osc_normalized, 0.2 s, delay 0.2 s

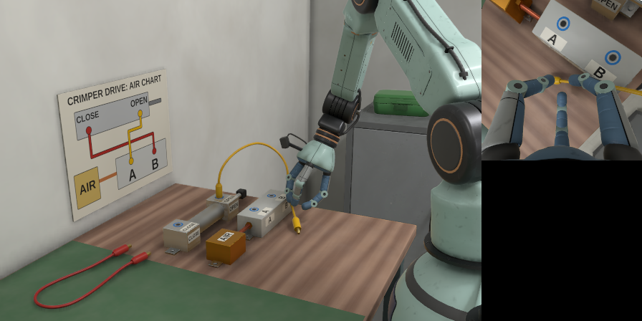R 398 -289 62, 27 41 -87, 15 -91 -39, 27, tips 0 -22 146, 19 11 146, -19 11 146. Base. Camera -81 837 557, 47 -83 -31, -88 -48 -2

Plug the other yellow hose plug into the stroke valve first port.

[-0.002, -0.002, -0.002, 0.000, 0.000, 0.000, 0.62, 0.000, 0.000, 0.000, 0.000, 0.000, 0.000, 0.000, 0.000, 0.000, 0.000, 0.000, 0.000]
